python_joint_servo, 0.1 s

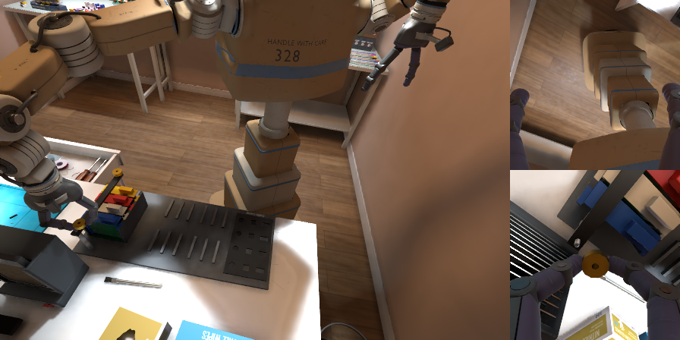R joints 52 78 -61 55 -79 -2 -31, 268 -664 144, 0 1 -100, -11 99 1, 19, tips 0 -18 146, 0 18 146. L joints 143 20 -103 119 -69 45 -77, 281 144 438, 0 0 -100, 0 -100 0, 126, tips 0 75 146, 0 -74 147. Torso joints 570. Base. Camera 682 -431 689, -61 33 -72, 38 92 11
right.servo_j([0.914, 1.353, -1.056, 0.965, -1.382, -0.028, -0.536])
right.gripper.move(0.019)
right.move_thumb(0.000, -0.018, 0.146)
right.move_index(0.000, 0.018, 0.146)
left.servo_j([2.496, 0.345, -1.799, 2.081, -1.197, 0.791, -1.352])
left.gripper.move(0.126)
left.move_thumb(0.000, 0.075, 0.146)
left.move_index(0.000, -0.074, 0.147)
torso.move(0.570)
base.move(0.000, 0.000, 0.000)

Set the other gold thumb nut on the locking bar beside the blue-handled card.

right.servo_j([1.012, 1.249, -1.074, 0.662, -1.409, -0.074, -0.459])
right.gripper.move(0.005)
right.move_thumb(0.000, -0.003, 0.139)
right.move_index(0.000, -0.006, 0.136)
